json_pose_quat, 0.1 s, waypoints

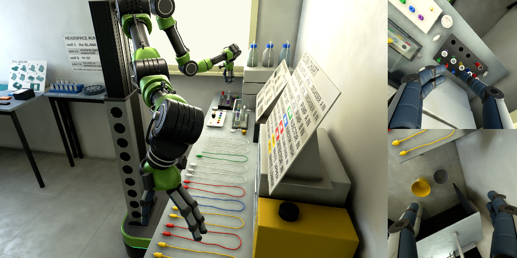R 341 -878 322, 17 -27 -95, 91 -33 26, 126, tips 0 -75 146, 12 74 147, -12 74 147. L 448 538 205, 1 -1 -100, -53 85 -1, 24, tips 0 21 146, 12 -20 146, -12 -20 147. Base. Camera 458 -1247 757, -13 87 -47, 99 13 -3
{"right": {"position": [0.341, -0.878, 0.322], "rotation": [0.161, 0.815, 0.556, -0.006], "gripper": 0.126, "thumb": [0.000, -0.075, 0.146], "index": [0.012, 0.074, 0.147], "middle": [-0.012, 0.074, 0.147]}, "left": {"position": [0.448, 0.538, 0.205], "rotation": [0.002, -0.275, 0.961, -0.003], "gripper": 0.024, "thumb": [0.000, 0.021, 0.146], "index": [0.012, -0.020, 0.146], "middle": [-0.012, -0.020, 0.147]}, "base": [0.000, 0.000, 0.000]}

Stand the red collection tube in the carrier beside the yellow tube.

{"right": {"position": [0.342, -0.879, 0.322]}, "left": {"position": [0.429, 0.587, 0.191], "rotation": [0.000, -0.348, 0.937, 0.000], "thumb": [0.000, 0.022, 0.146]}, "base": [0.000, 0.000, 0.001]}
